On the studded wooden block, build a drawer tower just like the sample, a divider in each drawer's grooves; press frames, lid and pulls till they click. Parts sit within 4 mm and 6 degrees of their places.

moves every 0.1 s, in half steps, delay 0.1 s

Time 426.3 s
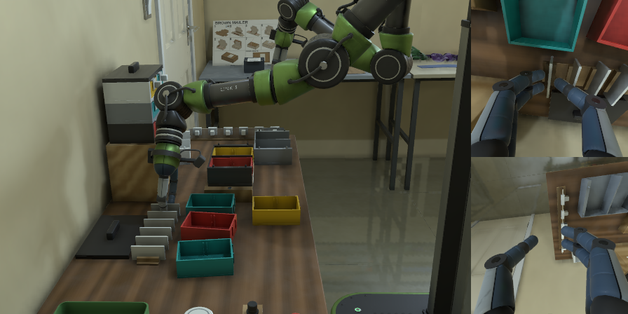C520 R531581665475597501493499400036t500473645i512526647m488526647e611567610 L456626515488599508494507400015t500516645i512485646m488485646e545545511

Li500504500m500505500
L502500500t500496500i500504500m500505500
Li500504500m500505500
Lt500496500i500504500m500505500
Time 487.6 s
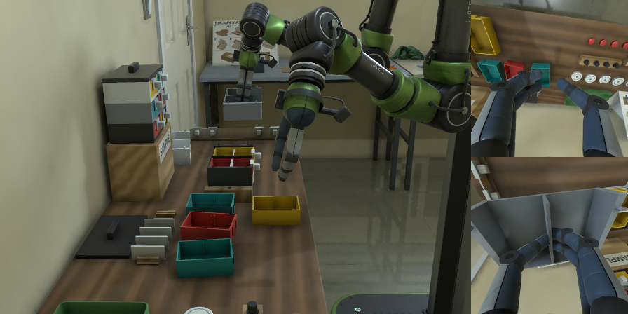C520 R502589622482598491496490401000t500493644i512508646m488508646e592565610 L518581453476597502496501400022t500519645i512481647m488481647e604567499

hold
hold
R500498502
hold
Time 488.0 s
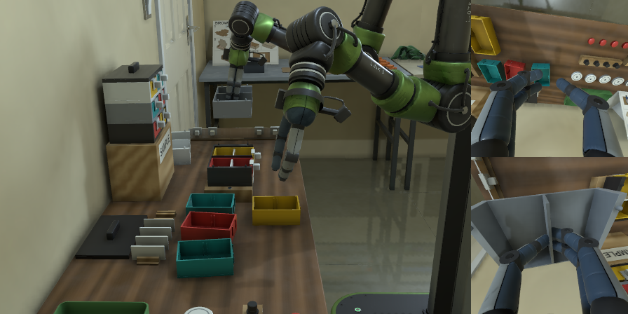C520 R496589624482598491496490401000t500493644i512508646m488508646e586564610 L519581453475597502496501400022t500519645i512481647m488481647e604567499

hold
B500503500
B500511500
B500523500
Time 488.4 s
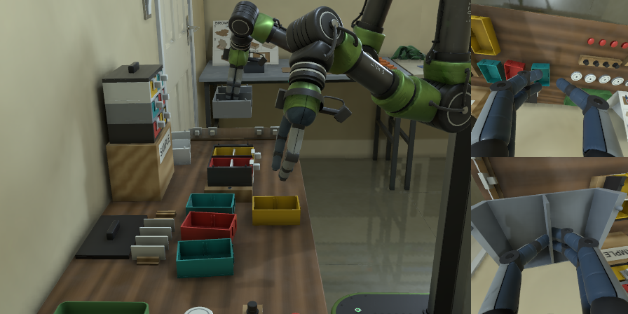C520 R496589624482598491496490401000t500493644i512508646m488508646e586564610 L519581453475597501496500400022t500519645i512481647m488481647e604567499

R501496494500500500500t500527483m500475486 B500535501
B500545501
B499553501
B499559501
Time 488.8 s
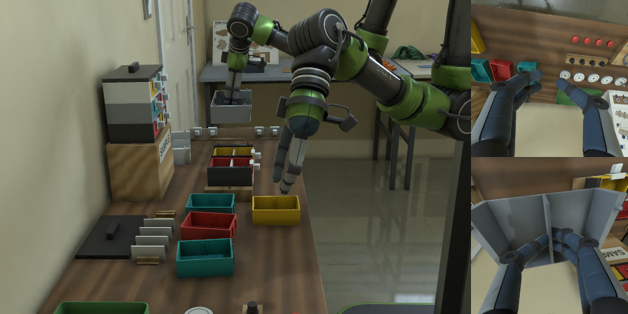C520 R495589607482598490496490401000t500493644i512508646m488508646e585564596 L518581436475597501496500400022t500519645i512481647m488481647e603567485

B500561501
R504498501 B500560501
B500558502
B499553502
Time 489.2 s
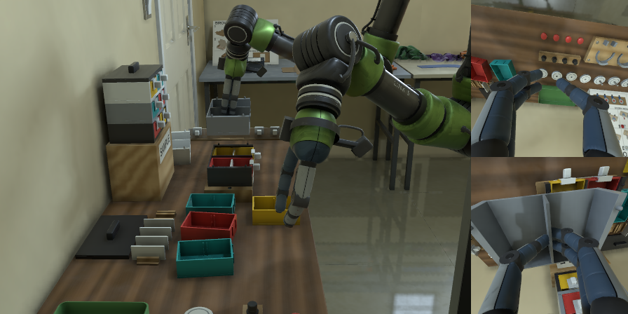C520 R493589580482598491497490401000t500493644i512508646m488508646e584564570 L517581409476597502496501400022t500519645i512481647m488481647e602567459

R502498502 B500546501
B500536500
B500525500
B499513500
